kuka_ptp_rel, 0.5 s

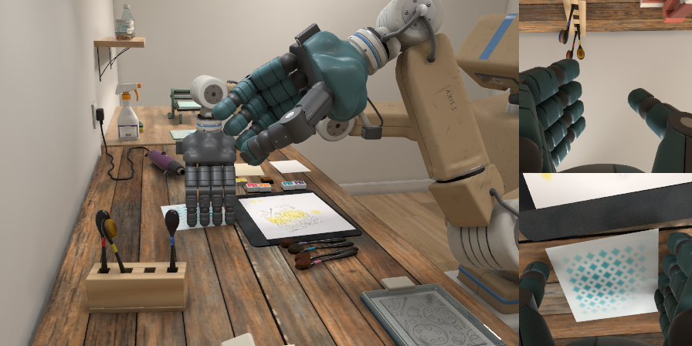R joints 100 17 22 18 -108 -74, 776 -157 30, 0 0 -100, 10 99 0, 149, tips 0 -89 180, 43 86 183, 14 86 183, -14 86 183, -43 86 183. L joints 82 39 92 29 -107 -71, 774 278 293, 81 0 -59, 0 100 0, 60, tips 0 44 180, 43 -42 183, 14 -42 183, -14 -42 183, -43 -42 183. Torso joints 217. Camera 904 857 433, -23 -92 -30, -97 23 3

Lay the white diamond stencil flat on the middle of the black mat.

R: PTP_REL {A1 -1.12, A2 -0.53, A3 1.26, A4 -0.16, A5 0.33, A6 0.02}
R: GRIP(148.8)
L: GRIP(59.7)
